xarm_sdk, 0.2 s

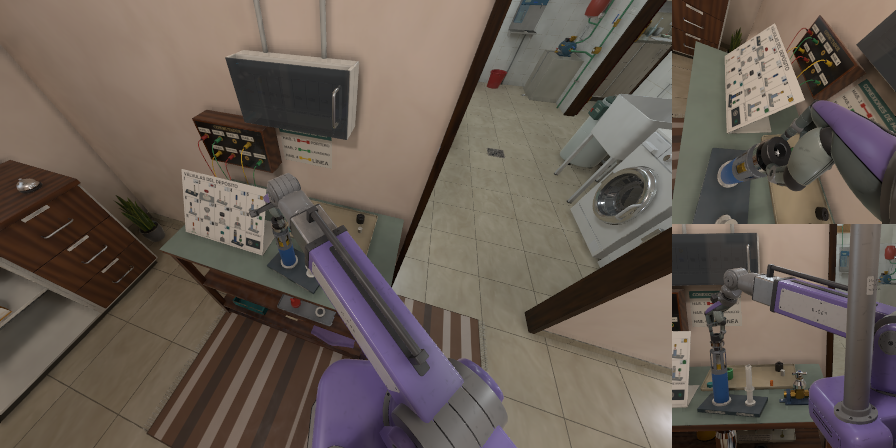R 542 412 291, 0 0 -100, 81 58 0, 20, tips 15 17 122, 15 71 123, 7 34 77, -8 30 70, -17 31 63. Base. Head 4 49. Camera 33 178 863, 65 4 -76, 7 -100 0
arm.set_servo_cartesian([542.0, 411.9, 291.1, 179.8, 0.2, 125.6])
arm.set_gripper_position(186)
arm.move_thumb(14.8, 16.8, 122.1)
arm.move_index(14.8, 70.6, 123.1)
arm.move_middle(6.6, 33.8, 77.2)
arm.move_ring(-8.0, 29.8, 70.2)
arm.move_little(-17.1, 31.0, 62.5)
base.move(0.0, 0.0, 0.0)
head.move(3.9, 49.0)

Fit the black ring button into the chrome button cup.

arm.set_servo_cartesian([542.8, 412.0, 285.5, 180.0, -0.2, 125.6])
arm.set_gripper_position(49)
arm.move_thumb(15.9, 23.3, 121.3)
arm.move_index(15.9, 64.3, 122.0)
arm.move_middle(6.6, 33.8, 77.1)
arm.move_ring(-8.2, 29.8, 68.6)
arm.move_little(-16.4, 31.2, 63.2)
